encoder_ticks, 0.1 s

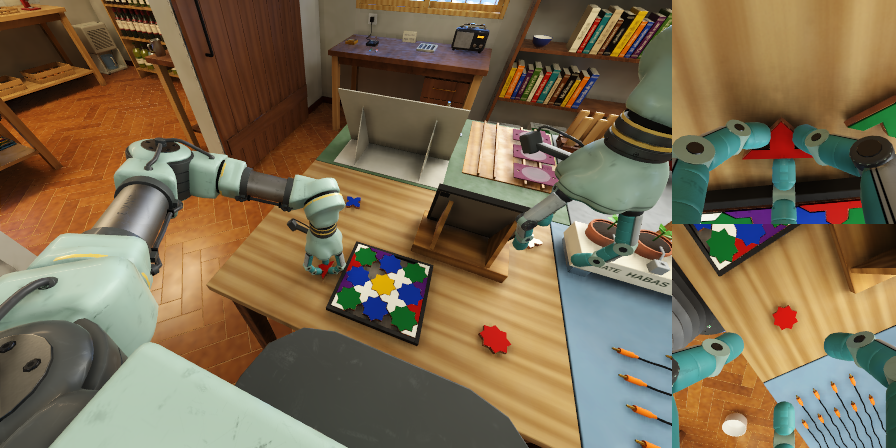R joints 125 36 -110 109 -94 99 -85, 444 -161 306, 0 0 -100, 52 -86 0, 67, tips 0 -42 147, 36 21 147, -36 21 147. L joints 80 43 -102 111 -130 89 67, 443 207 17, 0 0 -100, 92 39 0, 19, tips 0 16 147, 17 -10 146, -15 -9 146. Torso joints 368. Base. Head 23 47. Camera 99 31 602, 62 26 -74, 39 -92 0
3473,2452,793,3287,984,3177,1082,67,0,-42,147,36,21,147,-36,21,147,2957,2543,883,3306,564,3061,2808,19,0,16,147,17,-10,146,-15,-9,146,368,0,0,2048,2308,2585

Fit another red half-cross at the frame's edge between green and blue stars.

3473,2452,793,3287,984,3177,1082,67,0,-42,147,36,21,147,-36,21,146,2957,2543,883,3307,564,3061,2808,3,0,9,144,8,-5,142,-9,-6,143,368,0,0,2048,2308,2585
